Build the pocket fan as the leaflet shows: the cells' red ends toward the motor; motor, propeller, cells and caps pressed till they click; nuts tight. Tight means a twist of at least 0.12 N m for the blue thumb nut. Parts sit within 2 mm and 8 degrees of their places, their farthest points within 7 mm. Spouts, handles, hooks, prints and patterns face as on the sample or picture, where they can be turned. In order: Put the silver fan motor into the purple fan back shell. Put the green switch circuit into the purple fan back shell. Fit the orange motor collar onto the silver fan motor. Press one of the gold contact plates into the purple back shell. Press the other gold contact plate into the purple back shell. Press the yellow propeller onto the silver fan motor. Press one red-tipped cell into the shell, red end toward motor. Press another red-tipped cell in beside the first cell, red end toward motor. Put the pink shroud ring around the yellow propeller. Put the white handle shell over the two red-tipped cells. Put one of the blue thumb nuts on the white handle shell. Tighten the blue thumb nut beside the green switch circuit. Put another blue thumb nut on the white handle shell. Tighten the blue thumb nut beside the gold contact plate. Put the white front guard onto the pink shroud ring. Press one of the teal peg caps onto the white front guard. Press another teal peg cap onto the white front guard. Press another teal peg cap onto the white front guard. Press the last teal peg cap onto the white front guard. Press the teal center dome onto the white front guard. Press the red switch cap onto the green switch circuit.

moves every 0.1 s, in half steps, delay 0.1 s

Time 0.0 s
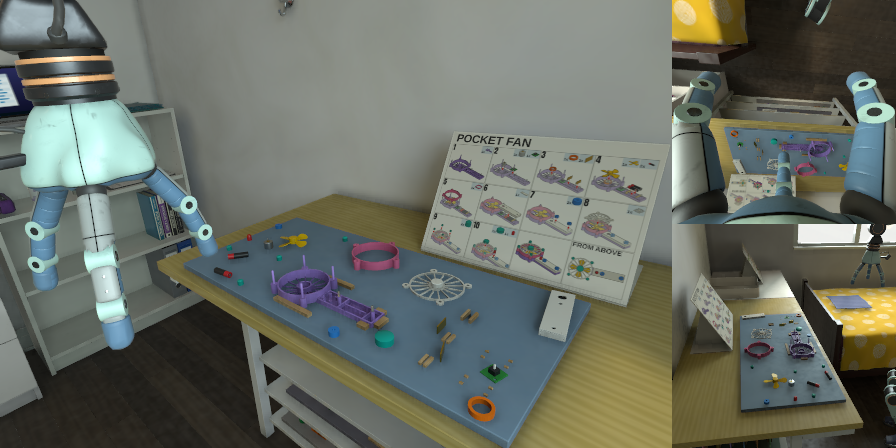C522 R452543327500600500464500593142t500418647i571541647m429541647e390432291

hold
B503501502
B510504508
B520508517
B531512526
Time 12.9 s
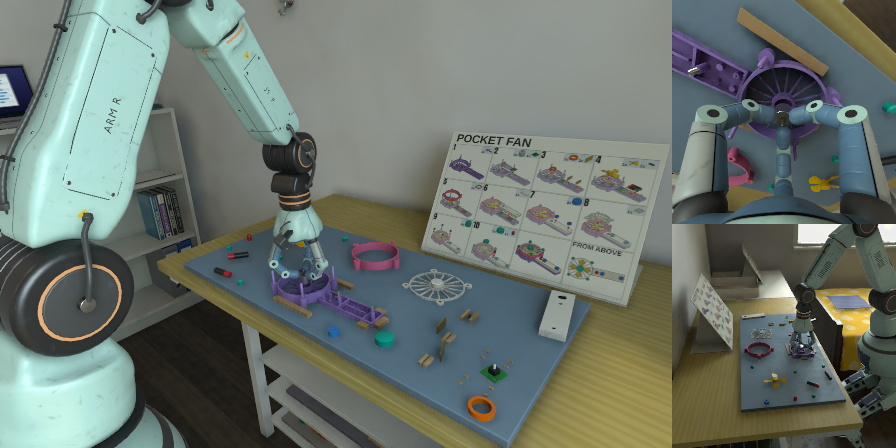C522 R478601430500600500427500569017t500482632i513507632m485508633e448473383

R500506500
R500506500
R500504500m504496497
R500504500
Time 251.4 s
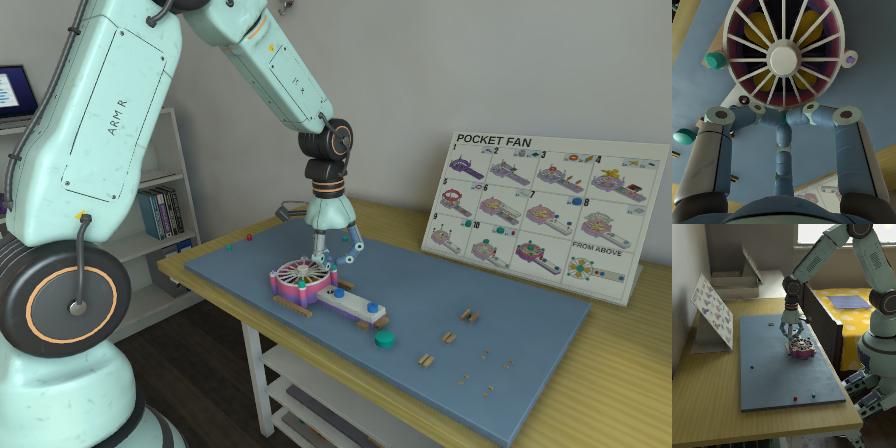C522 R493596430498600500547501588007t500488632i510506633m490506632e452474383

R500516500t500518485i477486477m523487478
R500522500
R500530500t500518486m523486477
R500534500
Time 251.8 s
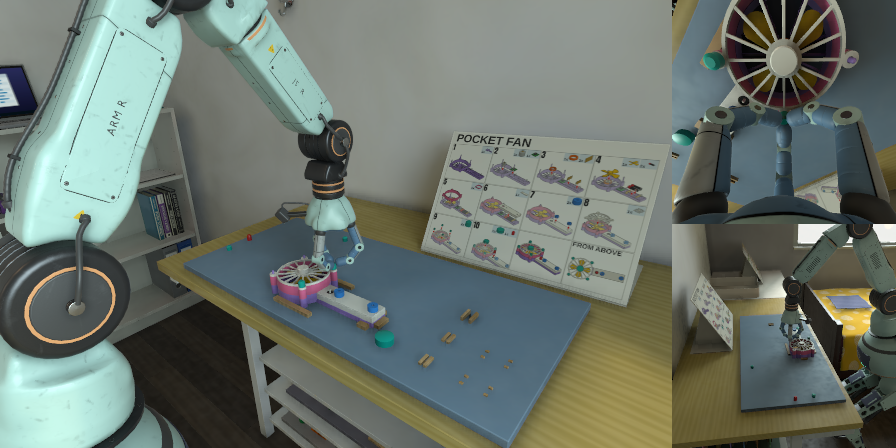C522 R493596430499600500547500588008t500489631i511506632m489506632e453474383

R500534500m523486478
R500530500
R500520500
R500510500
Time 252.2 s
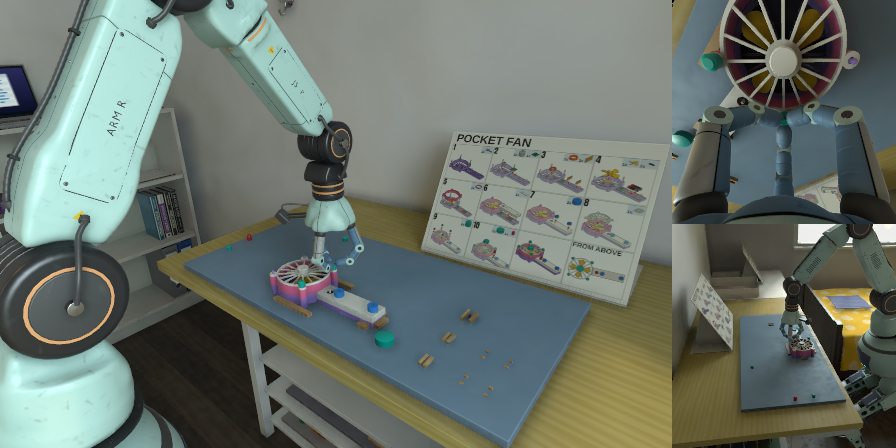C522 R493597430499600501547500588008t500488631i511506631m489506631e453475383

R500504500
R500500500
hold
hold
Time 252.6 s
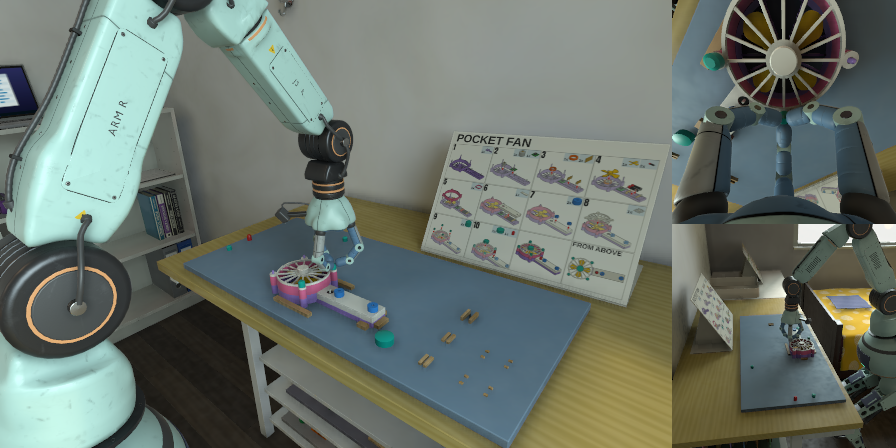C522 R493596430498600500547501588008t500489632i510506632m490506632e453475383

Rt500514489i481489483m519489483
Rt500505497i493496495m507496495
Rt500499500i501500500m499500500
Rt500497500i503502500m497502500
Rt500494500i505503500m495503500
Rt500493500i506504500m494504500
hold
Rm498501501
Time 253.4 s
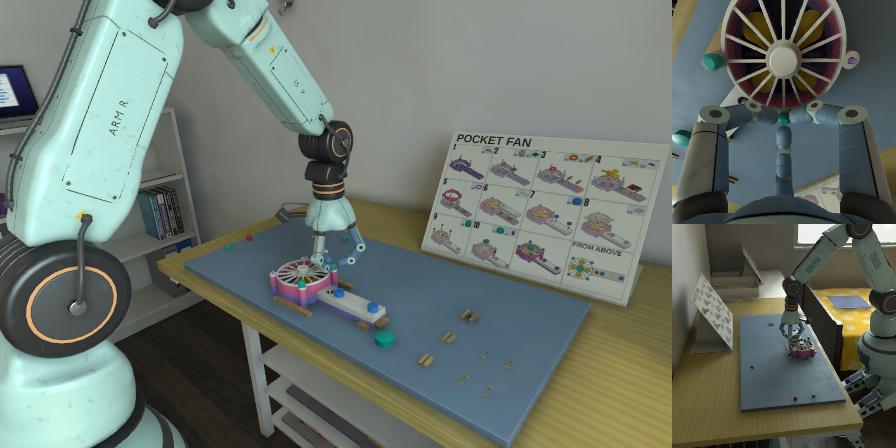C522 R493597430498600500547501588017t500483632i514508632m486508632e453475383

Rt500500501i501500501
Rt500500501
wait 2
R502482512500496500500t500499500i501501500m499501500
R504468532500490500500
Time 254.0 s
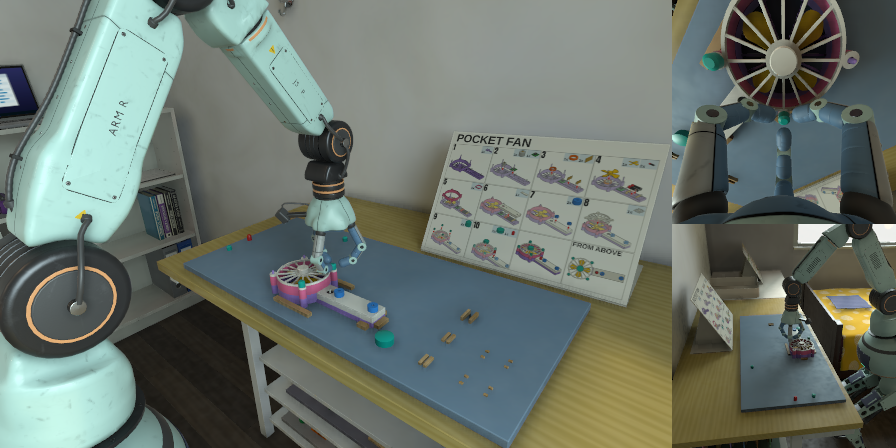C522 R493597430498600500547501588022t500481633i517509633m484510633e453475383

R506480568500476500500
R510500600500462500500
R513514617500448500500
R512520619502440499500
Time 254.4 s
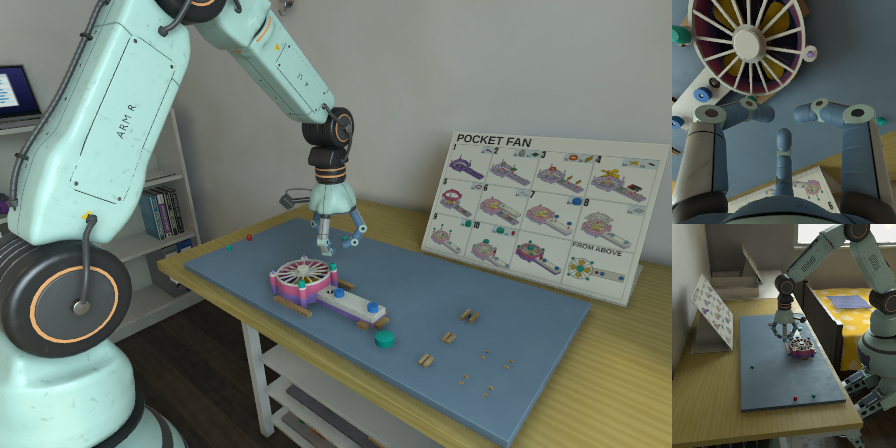C522 R495593444499600500531501595024t500480633i518510633m483510633e454478389

R513522621503436498500
R513522621503438498500
R513522612502448499500
R510522600502458499500
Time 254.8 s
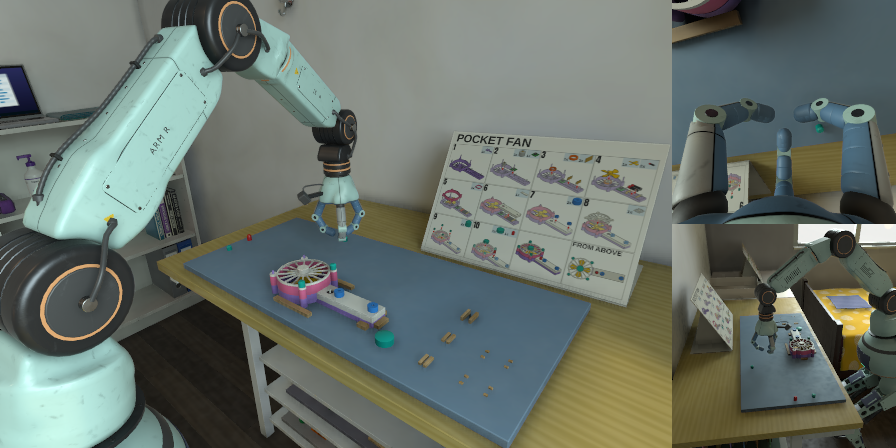C522 R498597470499600499486500599025t500480633i518510633m483510633e459493405

R509518573502472499500
R505514545502486499500
R504514523
R502512508
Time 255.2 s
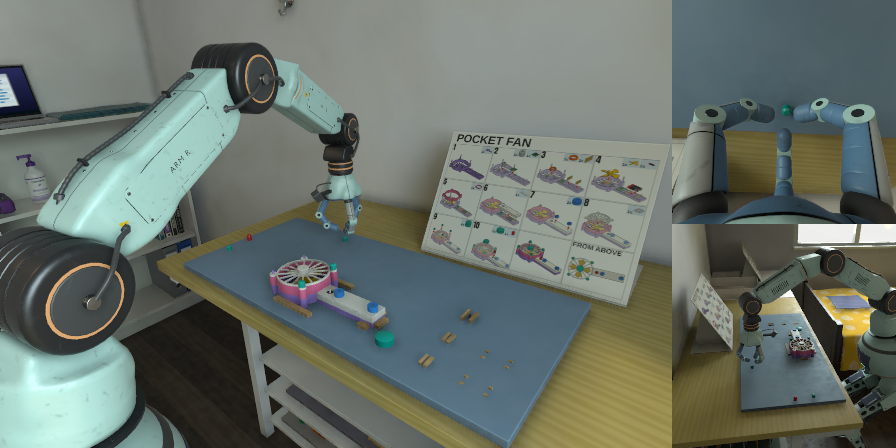C522 R500601487499600499464501593025t500480633i518510633m483510633e462507416

R501506502502500499500
hold
hold
hold
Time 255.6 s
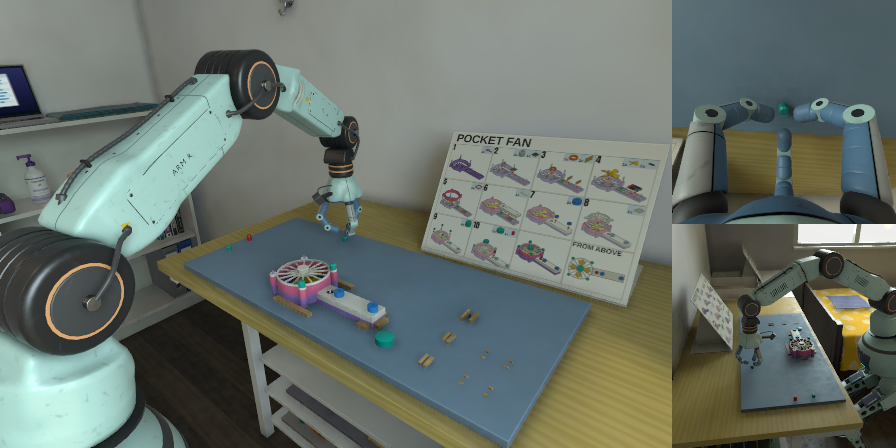C522 R500602488500600500463500593025t500480633i518510633m483510633e462509417

hold
R500512500
R501522502
R501520502
R500514500
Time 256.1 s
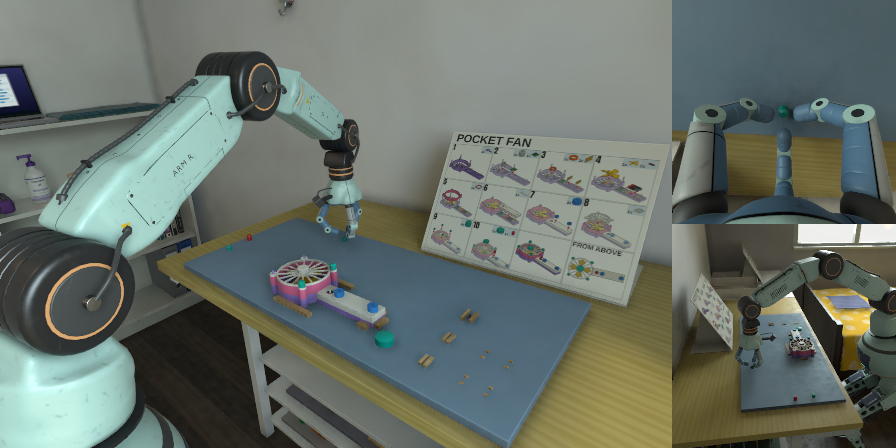C522 R500605488500600500464500593025t500480633i518510633m483510633e462510417

R499510498
R500508500
hold
hold
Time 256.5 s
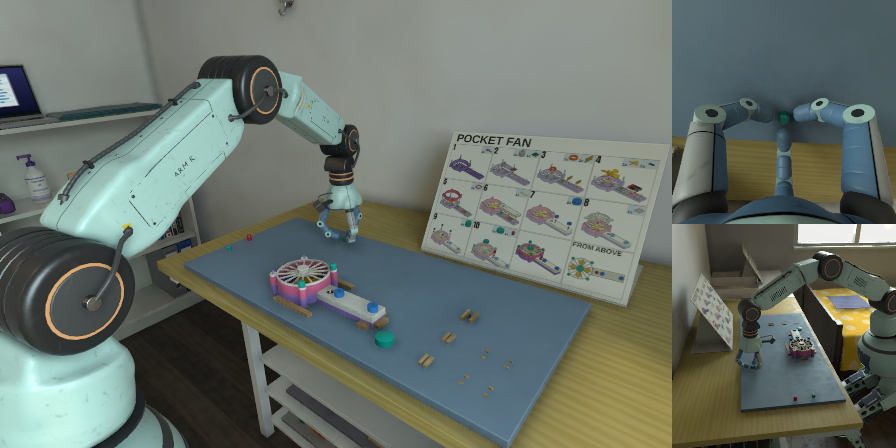C522 R500607488500600500464500593025t500480633i518510633m483510633e462511418

hold
Rt500506500i495497500m505497500
hold
hold
Rt500504500i495497500m505497500
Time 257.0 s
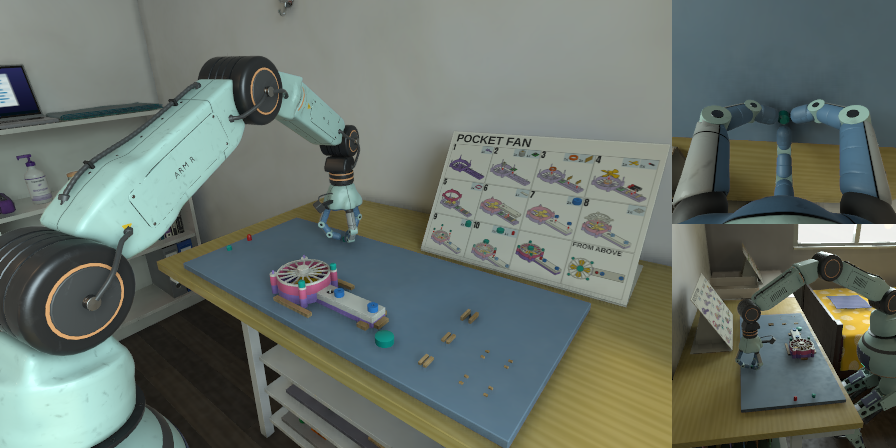C522 R500607488500600500464500593017t500484633i515509633m486509633e462511418

Rt500504500i495497500m505497500
Rt500504500i495497500m505497500
Rt500500499i498499499m501499499
Rt500502497i496498496m504497496
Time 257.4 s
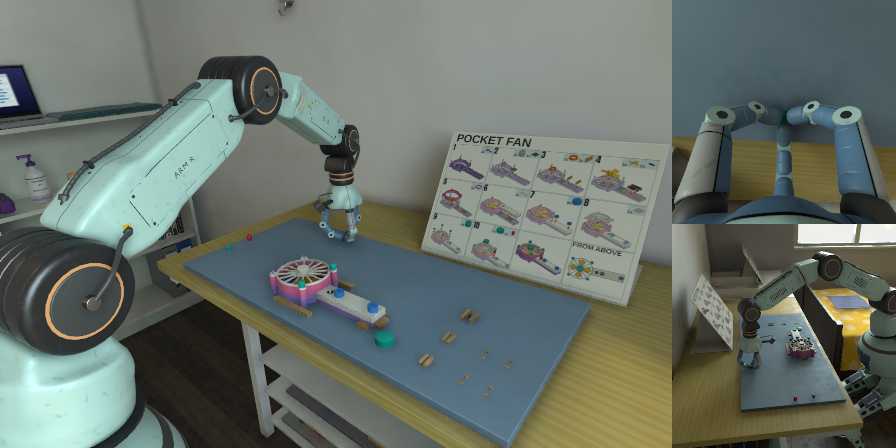C522 R500607488500600500464500593008t500488634i511506634m490506634e462511418

Rt500503497i495497495m505497495
hold
Rt500504498
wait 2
R497482495500498500500
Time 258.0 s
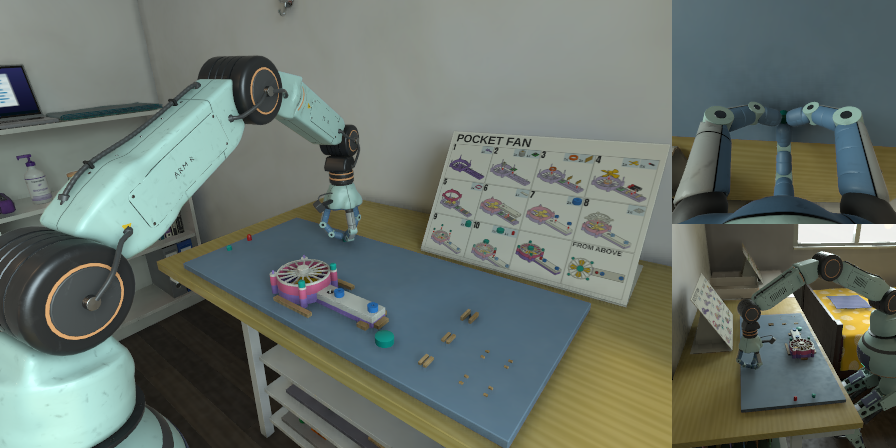C522 R500607488500600500464500593008t500488632i510506632m490506633e462511418

R493460483500494500500
R478452457500480500500
R464456428500466500500
R455466411500456500500
